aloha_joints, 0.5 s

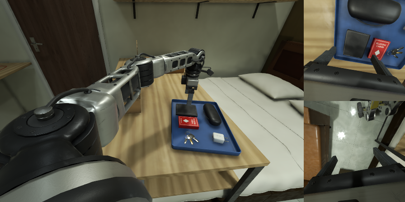R joints 20 114 -5 131 -62 88 -145, 275 -345 1063, 0 0 -100, 0 100 0, 110. L joints 86 46 -82 45 -96 91 -43, 559 448 935, 0 0 -100, -67 -74 0, 107. Torso joints 401. Base. Head 57 34. Camera 89 74 1293, 46 69 -56, 83 -55 0
[1.494, 0.796, -1.436, 0.780, -1.668, 1.589, -0.752, 0.97, 0.356, 1.981, -0.083, 2.280, -1.089, 1.536, -2.531, 1.00, 0.401, 0.000, 0.000, 0.000, 0.988, 0.590]

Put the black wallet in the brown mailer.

[1.378, 0.749, -1.440, 0.694, -1.663, 1.462, -0.798, 0.97, 0.356, 1.981, -0.083, 2.280, -1.090, 1.536, -2.531, 1.00, 0.401, 0.000, 0.000, 0.000, 0.987, 0.590]
